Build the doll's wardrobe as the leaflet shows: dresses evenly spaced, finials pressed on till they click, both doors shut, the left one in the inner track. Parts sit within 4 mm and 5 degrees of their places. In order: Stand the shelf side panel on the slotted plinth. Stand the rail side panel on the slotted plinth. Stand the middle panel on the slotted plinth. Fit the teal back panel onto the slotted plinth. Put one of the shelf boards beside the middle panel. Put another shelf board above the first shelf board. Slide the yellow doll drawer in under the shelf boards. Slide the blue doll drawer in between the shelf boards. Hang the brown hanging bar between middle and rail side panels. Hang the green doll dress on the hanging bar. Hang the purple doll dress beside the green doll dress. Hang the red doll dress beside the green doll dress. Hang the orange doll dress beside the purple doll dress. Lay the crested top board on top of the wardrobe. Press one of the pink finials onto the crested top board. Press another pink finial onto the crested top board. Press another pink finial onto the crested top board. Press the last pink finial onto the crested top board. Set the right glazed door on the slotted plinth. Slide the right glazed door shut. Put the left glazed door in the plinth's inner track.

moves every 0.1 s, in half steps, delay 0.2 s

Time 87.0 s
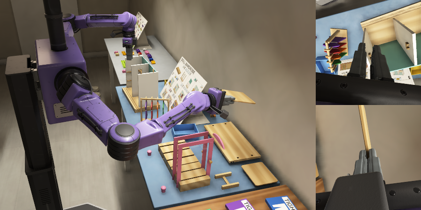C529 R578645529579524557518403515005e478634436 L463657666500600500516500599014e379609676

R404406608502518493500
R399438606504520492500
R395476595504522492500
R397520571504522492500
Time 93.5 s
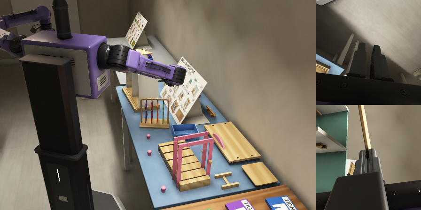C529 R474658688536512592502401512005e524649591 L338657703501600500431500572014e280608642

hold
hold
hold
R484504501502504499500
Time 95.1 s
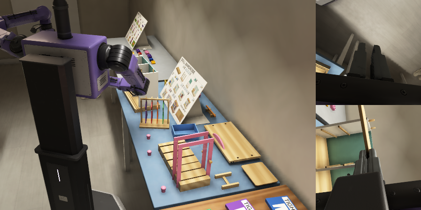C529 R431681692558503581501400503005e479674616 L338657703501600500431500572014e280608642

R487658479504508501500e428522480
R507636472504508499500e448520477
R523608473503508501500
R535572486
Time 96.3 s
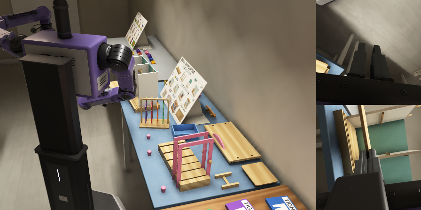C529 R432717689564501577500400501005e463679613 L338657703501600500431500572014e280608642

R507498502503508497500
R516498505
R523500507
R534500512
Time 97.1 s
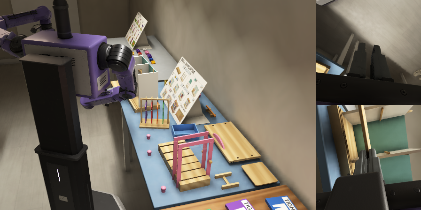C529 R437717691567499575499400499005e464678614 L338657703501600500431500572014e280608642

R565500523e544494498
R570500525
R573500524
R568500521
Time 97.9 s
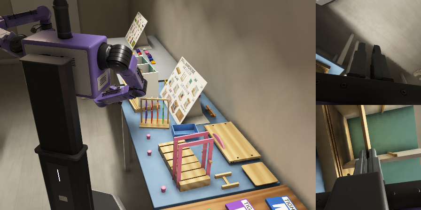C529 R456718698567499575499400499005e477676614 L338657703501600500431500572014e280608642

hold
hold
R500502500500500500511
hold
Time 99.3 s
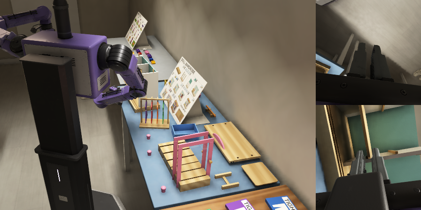C529 R454718696567499575499400499016e478676614 L338657703501600500431500572014e280608642

R464486573498496501500e444490529
R464484588e437486532
R471484582499496503500
R483486569499496503500
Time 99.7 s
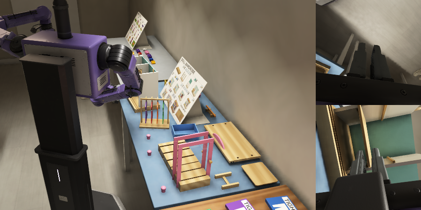C529 R448717702566499575499400500016e472676616 L338657703501600500431500572014e280608642

R503492547
R521496531
R532498521
R537500515
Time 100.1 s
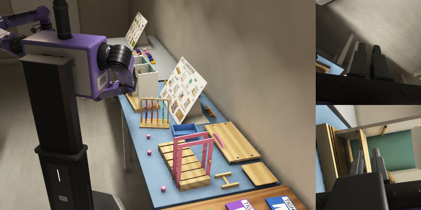C529 R446715712565500576500400500016e463673620 L338657703501600500431500572014e280608642

R536500513e519502494
R533500510e515508489
R523500507e511508488
R514500504
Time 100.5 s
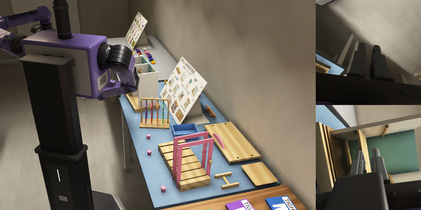C529 R451715715564500576500400500016e466673621 L338657703501600500431500572014e280608642

hold
hold
hold
R489500485
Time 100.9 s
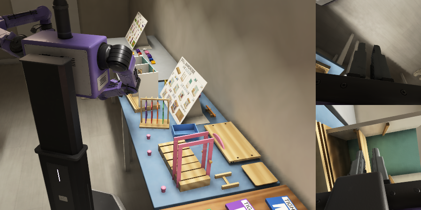C529 R453715716564500576500400500016e467674619 L338657703501600500431500572014e280608642

R475498470
R468490460497500497500
R467476458490500491500
R478446465478500478500
R486418471464500468504e555492494
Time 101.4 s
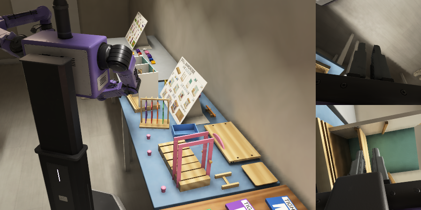C529 R451714712564500577500400501016e468674619 L338657703501600500431500572014e280608642

R498390475451498455500e566486497
R505376477442498448500e569480498
R512368479438496443500e566474501
R518368479436496441500
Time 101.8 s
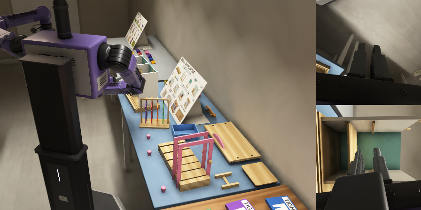C529 R448704707564503577486402516020e475674618 L338657703501600500431501572014e280608642

R525378481433494440500
R534384482433492440500
R543398483433490440500
R552406485435488439500e558462497
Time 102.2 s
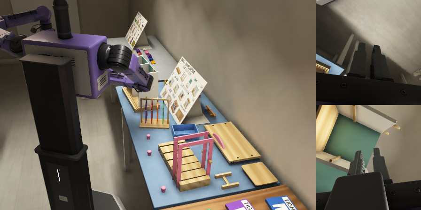C529 R450685704564510576457422546020e485669618 L338657703501600500431501572014e280608642

R561418486435488439500
R567430486435486439500
R575442483436486441500
R579452484434484442500
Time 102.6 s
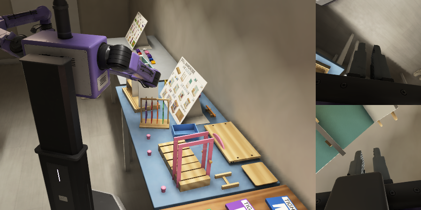C529 R457670701563516576434459563020e495663618 L338657703501600500431501572014e280608642

R584462480434484442500
R586468479434482442500e571450461
R587474477437480443500
R587478475437478443500
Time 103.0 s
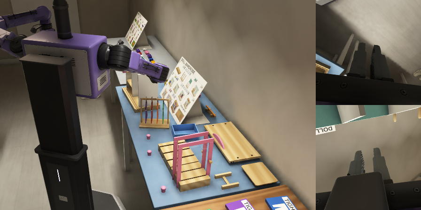C529 R469662699563522575423505564020e506655615 L338657703501600500431501572014e280608642

R586484473437476443500
R586488473435476444500
R585492471435474446500
R583496470435474446500e550456428
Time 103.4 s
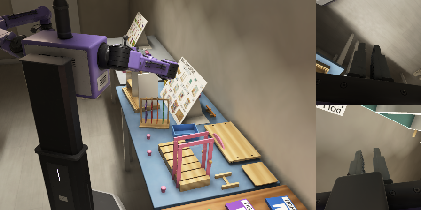C529 R482658696562527573425549545020e517647608 L338657703501600500431501572014e280608642

R580500469437472445500
R578504469437470445500
R576508470437470445500
R572510469438468447500
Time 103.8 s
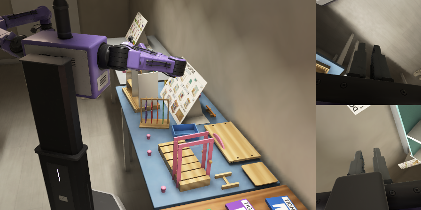C529 R495657692561533572441580513020e525640597 L338657703501600500431501572014e280608642

R566514469438468447500
R562518471438466449500
R558522472438464449500
R556524471438462449500
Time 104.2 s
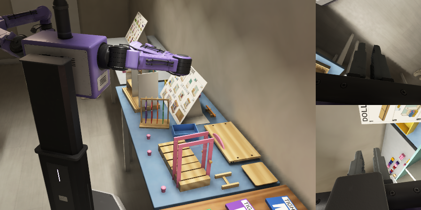C529 R507658687560539570468592476020e530633587 L338657703501600500431500572014e280608642

R552528472438462449500
R547530471438460449500
R545532472441460450500
R544534473441458450500
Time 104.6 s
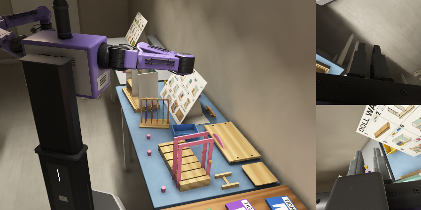C529 R516662683558545568502583444020e532628578 L338657703501600500431500572014e280608642

R541534471441458450500
R539534472441456450500
R537534471442456454500
R535534471447458457500
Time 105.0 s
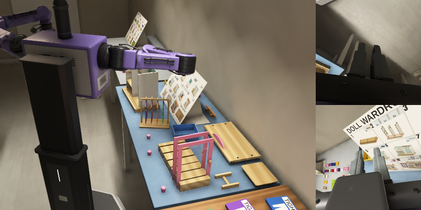C529 R523667679556550566536557426020e533626571 L338657703501600500431500572014e280608642

R528528476457464466500
R521522482468474473500
R513512489480484484500
hold
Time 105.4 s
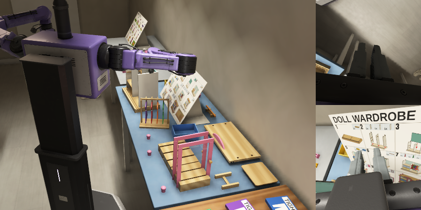C529 R528672675555555563563523426020e533624566 L338657703501600500431500572014e280608642

hold
hold
hold
hold
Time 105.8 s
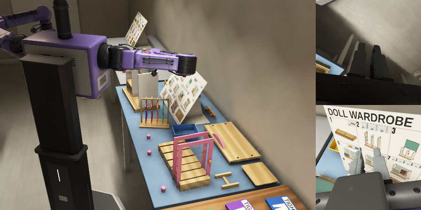C529 R530674673554556562569511429020e533624564 L338657703501600500431500572014e280608642

B500500493
R500500500 B500500480
R502500499 B500500464
R503502497 L504498501 B500500450
R505502496 L506498500 B500500439
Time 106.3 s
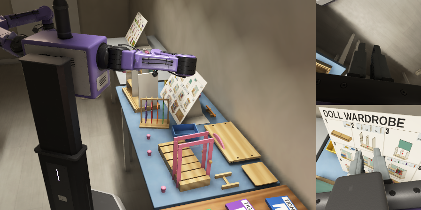C529 R533674669557556560567511427020e533624561 L342657705501600500433501575014e282608644

B500500430
R501500497 B499500425
L502500499 B499500423
R499498498 B499500423
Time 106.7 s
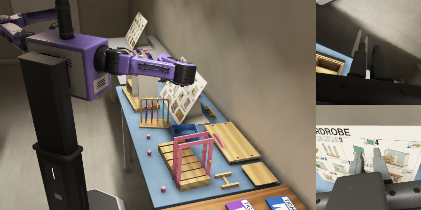C529 R549674643566557549553511416020e529624539 L368657712501600500448500585014e296608662

B500500426
L500500500 B499500433
B499500443
B499500455
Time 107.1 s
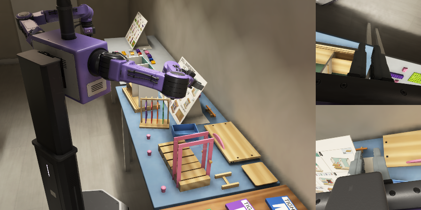C529 R561674608575557534533511406020e519624511 L399657715500600500467500595014e318608682

L496500499 B499500468
R499500503 L496500501 B499500483
R499500504 B503500489
L496500501 B513499481
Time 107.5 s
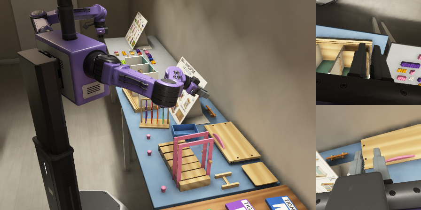C529 R564674588579557525522512403020e509624494 L416657714500600500479500598014e334608692

B526499465
R507506502 L509502503 B538498452
R511508502 B545498446
B548498439
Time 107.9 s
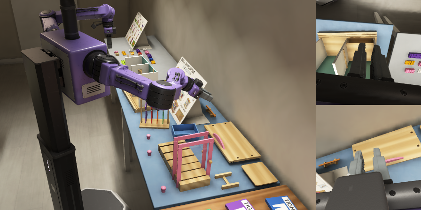C529 R569673578581556518514512402020e507624490 L432656716501600500487500599014e347608699

R501500497 B545498441
B538499449
B527499463
R493496498 B514500482
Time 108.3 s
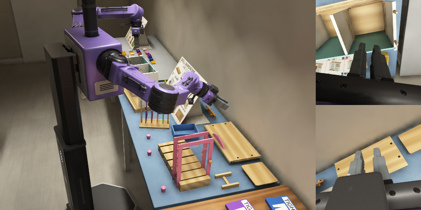C529 R584674559582557503496511401020e507624483 L474657719500600499505501600014e385608717

R492496503 L491498499
R491494505 L488498502
hold
hold
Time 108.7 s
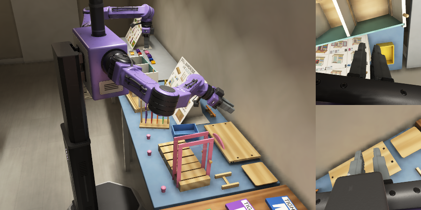C529 R588674554582557500492511401020e506624481 L485657719500600500509500600014e401608723

hold
hold
hold
hold
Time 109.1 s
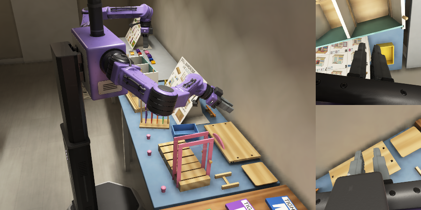C529 R587674554582557499491511401020e506624480 L484657718500600500510500600014e400608722

R498498501
hold
hold
R500482500
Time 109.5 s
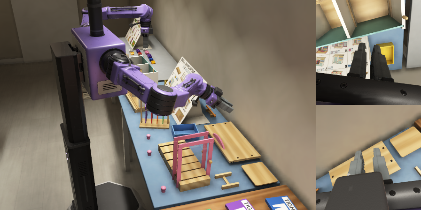C529 R587674554583556499491511401020e506624480 L484657718501600500510500600014e401608722

R498458501
R498422501
R500400500
R502400499
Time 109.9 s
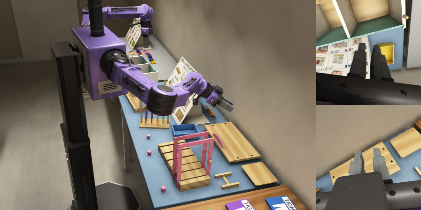C529 R587671554583556499491511401020e506623480 L484657718500600500510500600014e401608722

R500416500
R500446500
hold
hold
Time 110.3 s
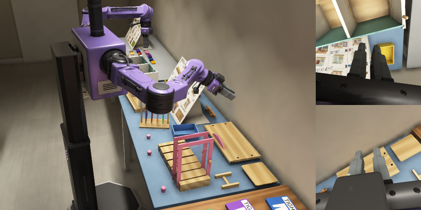C529 R587656554582557499491512401020e504621479 L484657718500600500510500600014e401608722

hold
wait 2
R504502499502500499500
R513506496506502498500
R528512489513506496500
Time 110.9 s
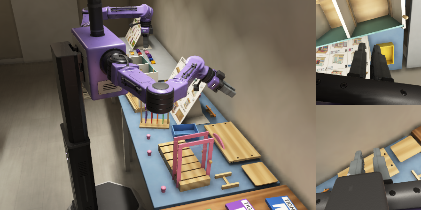C529 R587654554582557499491511401020e504621479 L484657718500600500510500600014e401608722

R546522480521508495500
R562532471529510492500
R573544459537512492500
R581554447546514491500
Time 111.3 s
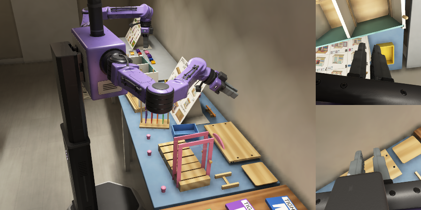C529 R590655553583555500489517402020e504621479 L484657718500600500510500600014e401608722

R583566434552514493500
R579578423558514495500
R569588411561512499500
R556598403562510502500
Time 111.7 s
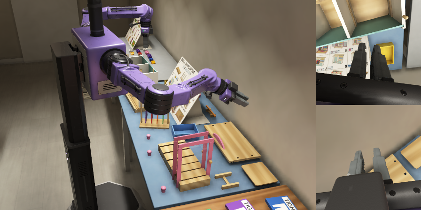C529 R603663546586551506484538409020e503622478 L484657718500600500510500600014e400608722

R540604394564508508500
R521608387564508514500
R502608386561506519500
R481604388557504525500
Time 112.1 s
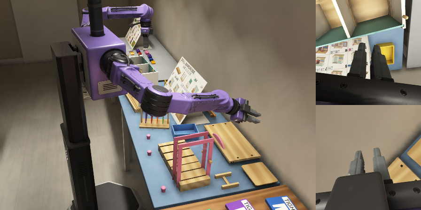C529 R613677532586548517478565427020e501623477 L484657718500600499510500600014e400608722

R467598395552504529500
R457588403546504531500e490506495
R452576415539504529500e492506496
R455562429532504525500e495504497
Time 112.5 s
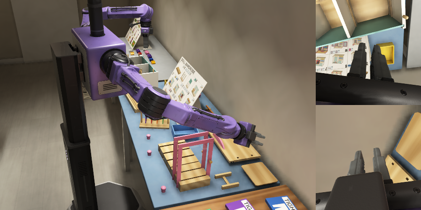C529 R613693515581551530467581451020e499623476 L484657718500600500510500600014e400608722

R460548444524502521500e497504499
R470532462516502516500e497502499
R480520479510500509500e500502500
Re500502500
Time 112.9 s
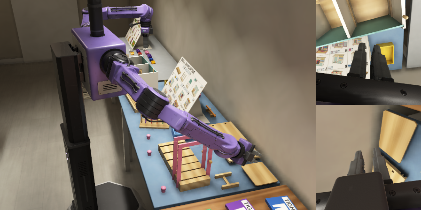C529 R606704502574556539454583468020e498624475 L484657718500600500510500600014e401608722

Re500500500
Re500500500
R500500500e500500500
Re500500500
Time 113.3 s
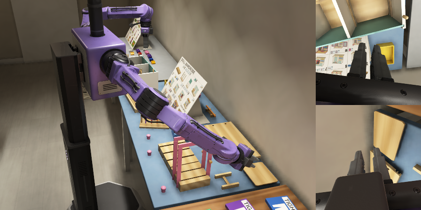C529 R604707500571557541450582471020e498624475 L484657718500600500510500600014e401609722

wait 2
R500502500
R500512500
R500530500
R500558500
R500586500
R500604500
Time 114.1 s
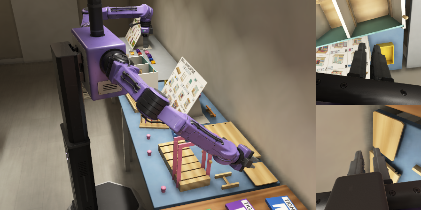C529 R604708500571557541451582471020e499625476 L484657718500600500510500600014e401609722

R499610498
R499594498
R499570498
R498542501
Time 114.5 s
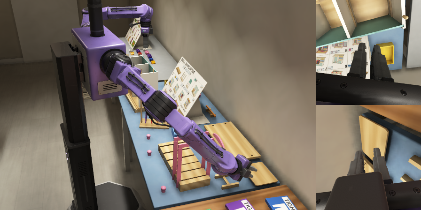C529 R604722500571557541450582471020e506631481 L484657718500600500510500600014e401609722

hold
hold
R500502500
hold
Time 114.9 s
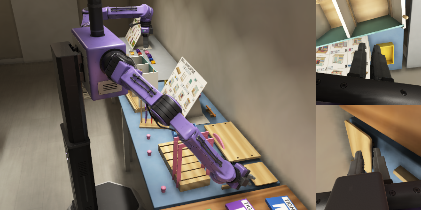C529 R603731500571557541451582471020e510637486 L484657718500600500510500600014e401609722

hold
R507506502
R513510506
R520516510
R525520513
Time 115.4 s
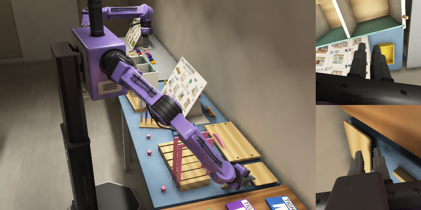C529 R604732500571557541451582471020e510637486 L484657718500600500510500600014e401609722

R525522513
R523520511
R517512507
R509506503500500500496
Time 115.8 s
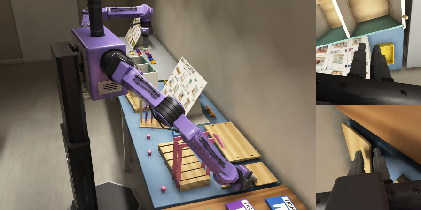C529 R608735502571557541450582471020e513641490 L484657718500600500510500600014e401609722

R504496501501502497500
R501488502504500492500
R501480502506500487500
R503474501509500484500
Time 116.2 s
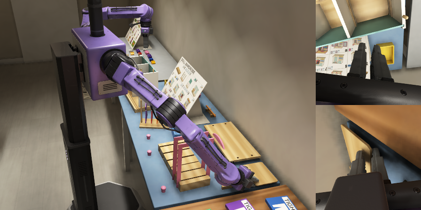C529 R609736502571557541451582472016e515643493 L484657718500600500510500600014e401609722

R504472501509500484500
R502476499508500485500
R502482499505500490500
hold
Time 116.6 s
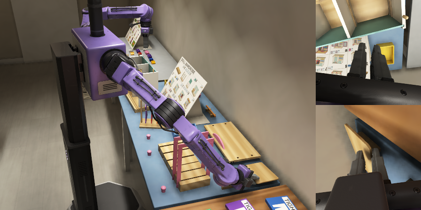C529 R610732502575549543457587475016e513643491 L484657718500600500510500600014e401609722

R500496500
R500500500502500499496
hold
R500500500500500500497
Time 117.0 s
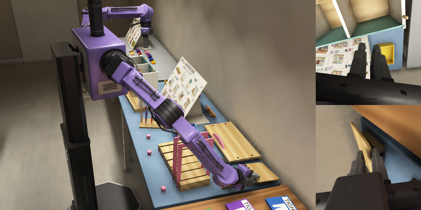C529 R610731502577546544460589477016e513643490 L484657718500600500510500600014e401609722

hold
R500498500500500500497
hold
hold
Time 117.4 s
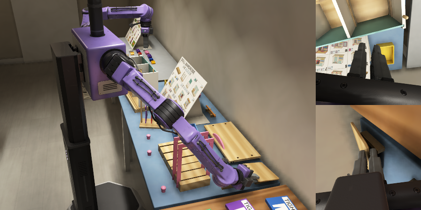C529 R610731502577546544460589477007e513643491 L484657718500600500510500600014e401609722

hold
R499502503498500501497
hold
Re510494505
R500502500500500500500e516490511
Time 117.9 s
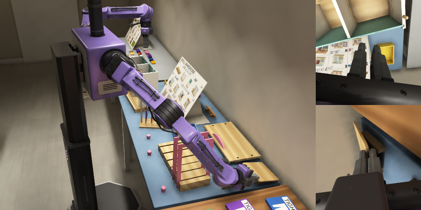C529 R610731502577546544460589478007e513643491 L484657718500600500510500600014e401609722

Re523486518
Re523486518
Re521484518
R500500500e523484520
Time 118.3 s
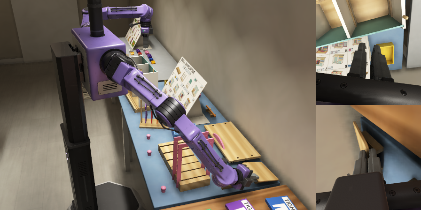C529 R610731503577545545461589478007e514642492 L484657718500600500510500600014e401609722

Re524486521
Re525486525
R502496499499500498500e522488522
R504484499503500491500e510494511
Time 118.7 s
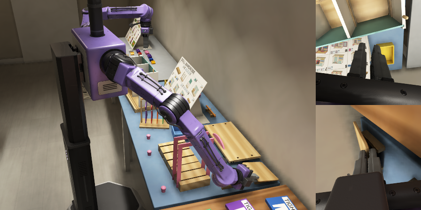C529 R609731503577545544461589478007e518640495 L484657718500600500510500600014e401609722

R504468499509500482500e499500498
R506452494513500475500
R509440482514500474500
R516428465510500480500
